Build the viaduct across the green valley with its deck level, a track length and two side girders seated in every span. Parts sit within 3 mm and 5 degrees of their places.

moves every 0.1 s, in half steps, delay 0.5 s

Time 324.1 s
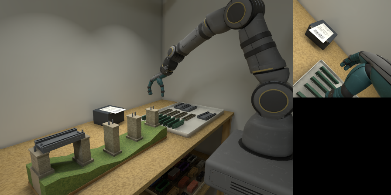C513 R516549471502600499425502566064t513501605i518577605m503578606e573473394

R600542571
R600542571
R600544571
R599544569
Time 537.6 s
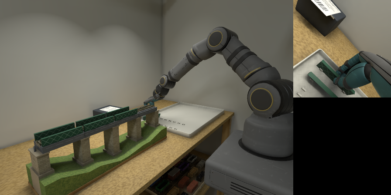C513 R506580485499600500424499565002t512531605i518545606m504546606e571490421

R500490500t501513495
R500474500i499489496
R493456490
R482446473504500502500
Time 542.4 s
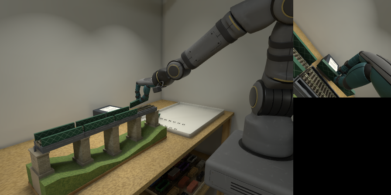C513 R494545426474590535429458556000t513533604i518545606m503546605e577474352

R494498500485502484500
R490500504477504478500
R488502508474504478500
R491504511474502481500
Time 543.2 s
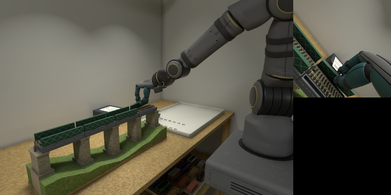C513 R494547425479594528425466557000t513533604i518545606m503545605e578471358

hold
R500500503499500501500
R501500501
hold
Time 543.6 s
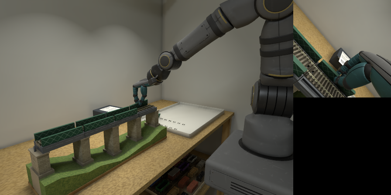C513 R493548426488599512423484562000t513533604i518545606m503546605e575470364

hold
Rt502509497i499493498m500497499
Rt501503499i500498499m500499499
Rt500499500i500500499m500501500
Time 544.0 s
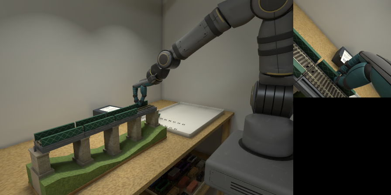C513 R493549427489599507423487563000t513533604i518545606m503545605e576470367

Rt500499500i500501500
Rt500499500i500502500m500502500
Rt500498500i500502500m500503500
Rt500495500i500506500m500506500
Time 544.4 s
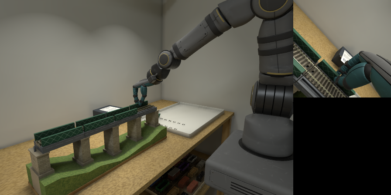C513 R493549427488599507423487563000t513533604i518546606m503546605e576470367

Rt500495500i500506499
Rt500498500i500504499
Rt500499500
hold
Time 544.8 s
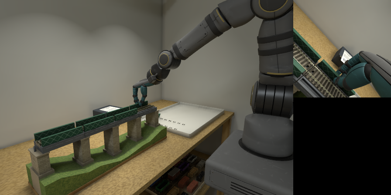C513 R493549427488599507423487563004t513530604i518547606m503547605e576470367

hold
hold
hold
R500496503i500499500
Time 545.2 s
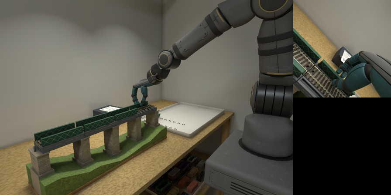C513 R493549427488599507423487563014t513526604i518553605m503553605e576470367

R500482503
R500464503
R508454509501500499500
R516456520503502497500
R530474540506502494500
R541494561506502492500
R547522579509502489500
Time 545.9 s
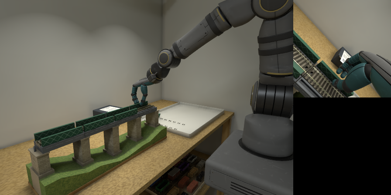C513 R493547427488599507423487563014t513526604i518552605m503553605e576470367

R547540590510504488500
R540550589510504488500e466506540
R530552581510504488500e452512531
R525556578510504488500e444518531
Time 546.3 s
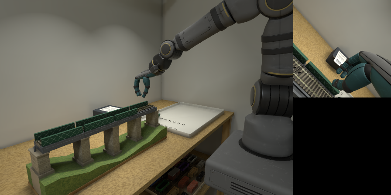C513 R497540431491599509423487563014t513526604i518552605m503553605e579469366

R522566584512504486500
R520574594512504486500
R516580592512504489500
R512578585509504492500
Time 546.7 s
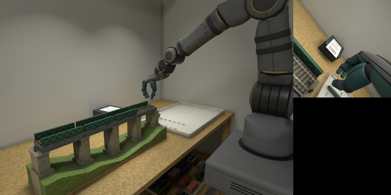C513 R505547447498599515424489564014t513526604i518552605m503553605e577469373

R505568569506502494500
R501558554504502496500
R499544537
R499532523
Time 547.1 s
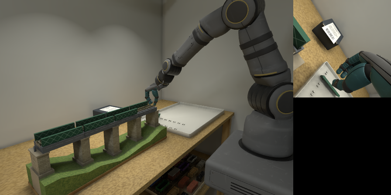C513 R509560462508597523424491565014t513526604i518552605m503553605e566473381

R500518511
hold
hold
hold
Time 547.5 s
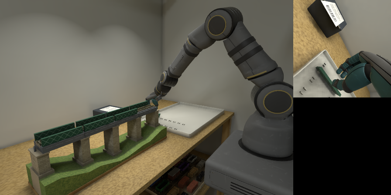C513 R510572475512596526425492566014t513526604i518552605m503553605e559479395

hold
hold
R499506501
R499512501
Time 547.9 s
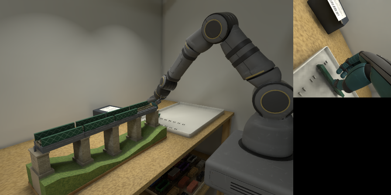C513 R510575477512596526425491566014t513526604i518552605m503553605e559482399

R499518501
R500520500
R501518501
R500516500
R501512501
R500510500
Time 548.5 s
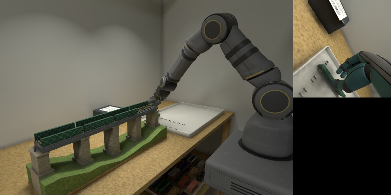C513 R510577477512596526425491566014t513526604i518552605m503553605e558482400

hold
hold
hold
hold
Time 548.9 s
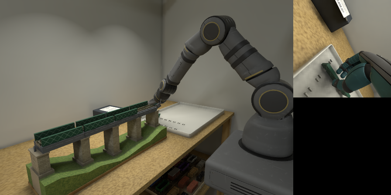C513 R510580477512596526425491566014t513526604i518552605m503553605e558483402

hold
hold
R501498499
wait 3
Rt500502500i500498500m501497500
Rt500505500i500496500m501495500
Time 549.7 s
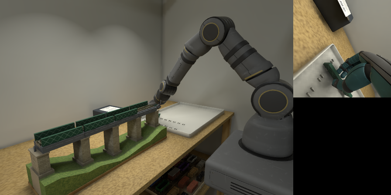C513 R510581477512596526425491566014t513526604i518552605m503553605e558484403

Ri500495500m500495500
Rt500504500i500495500m500494500
Rt500504500i500495500m500494500
Rt500499500i500500499m500494500
Rt500505498i500497498m500499498
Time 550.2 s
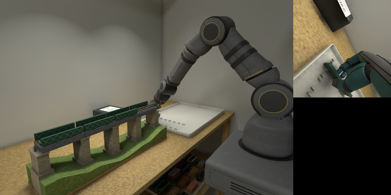C513 R510581477512596526425491566012t513527604i518551605m504551606e558484403

R501500501t501511496i499494497m500498497
Rt501515494i499492497m500498497
Rt501513495m500496498
Rt501511496e511498512
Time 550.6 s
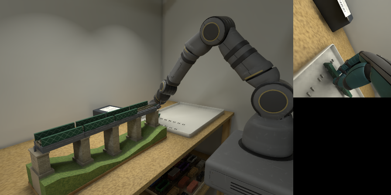C513 R510581477512596527425491566004t513530605i518547606m504546606e558484403

Ri500492497
Re522496520
Re525498523
Re530498526
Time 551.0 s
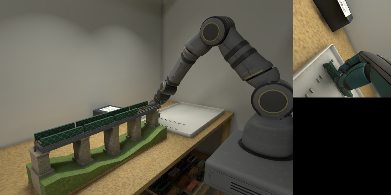C513 R510581477512596526425491566001t513533603i517546605m503546605e558484403

Re532500528
R500490500e528496518
R501474501
R497450494501498501500
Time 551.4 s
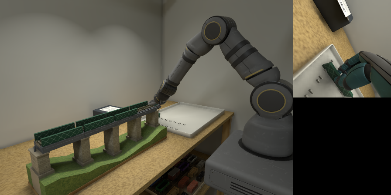C513 R510581477512596526425491566000t513533603i518546605m503546605e560483405

R492426483503498503500
R482410470507500504500
R471398455508500506500
R460396447513500507500
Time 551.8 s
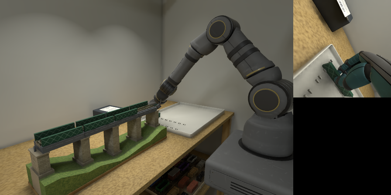C513 R510580477512596526425491566000t513533603i518546605m503546605e566483409

R452400435514500509500
R448406425515500510500
R450414418517500512500
R459424407518498510500
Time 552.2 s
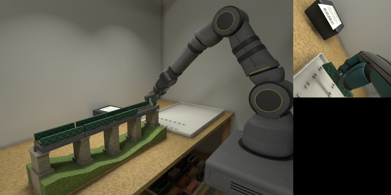C513 R508566473510595529425488565000t513533603i518546605m503546605e568478402

R469436394518500510500
R488452385515500510500
R506470378515500510500
R523492385514500509500
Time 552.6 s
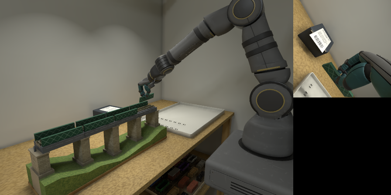C513 R499548461504593538426478563000t513533603i518546605m503546605e574472392

R533514392511500506500
R532530409507500504500
R527538427504500502500
R518538450
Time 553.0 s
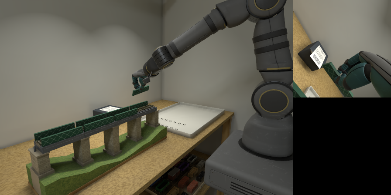C513 R494537442498588548428466560000t513533603i518546605m503546605e580469382

R508534468500500500500
R502524482
hold
Rt502510497i499492497m501495497
